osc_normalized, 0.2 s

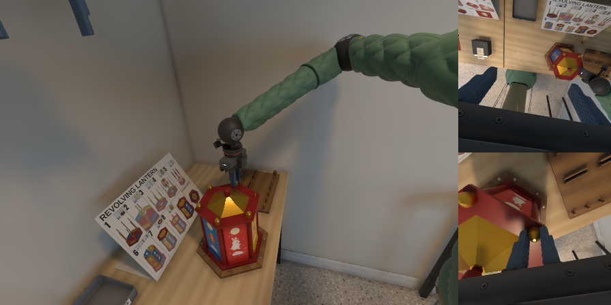R 623 -422 231, 0 0 -100, -18 -98 0, 18. L 735 -64 747, 0 0 -100, 0 -100 0, 110. Base. Camera 350 162 710, 39 -79 -48, -92 -39 -9

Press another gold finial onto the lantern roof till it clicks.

[0.005, -0.001, -0.005, 0.000, 0.000, 0.000, 1.00, 0.003, -0.002, -0.002, 0.000, 0.000, 0.000, -1.00, 0.000, 0.000, 0.000]
